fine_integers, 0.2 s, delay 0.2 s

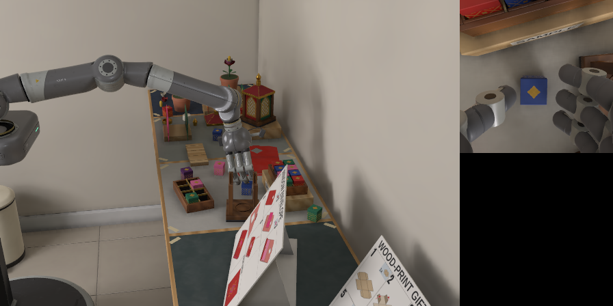R 888 33 80, 25 -8 -96, -19 -98 4, 44, tips 0 -35 176, 30 32 178, 0 33 178, -30 32 178. Base. Camera 775 -1816 1087, 3 89 -45, 100 -3 0
88782,3260,7984,30428,-2828,3975,4397,0,-3475,17592,3034,3250,17814,0,3251,17811,-3034,3196,17820,0,0,0

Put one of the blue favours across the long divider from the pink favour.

88794,3280,5630,30568,-2384,3977,4408,0,-3466,17583,3034,3216,17838,0,3271,17794,-3034,3197,17827,2,0,0
